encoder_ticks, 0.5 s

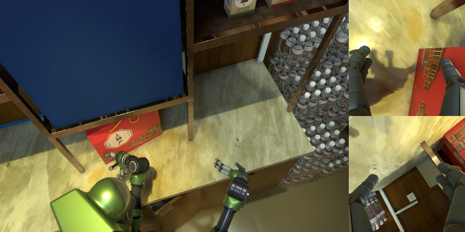R joints -32 30 89 1 -74 -91, 620 217 135, 11 83 -54, -79 41 46, 104, tips 0 -61 145, 12 60 146, -12 60 146. L joints 48 -16 142 -56 -87 -157, 136 526 95, -44 30 -85, -6 93 35, 125, tips 0 71 147, 12 -71 147, -12 -71 147. Torso joints 572. Camera 171 -152 1571, 22 45 -86, 85 -52 -5
1689,2386,3064,2056,1203,1018,104,0,-61,145,12,60,146,-12,60,146,2596,1863,3659,1413,1061,259,125,0,71,147,12,-71,147,-12,-71,147,572

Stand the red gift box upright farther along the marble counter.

1683,2384,3065,2058,1212,1013,105,0,-62,145,12,60,146,-12,60,146,2761,1960,3626,1559,1077,282,126,0,78,143,12,-71,147,-12,-71,147,572
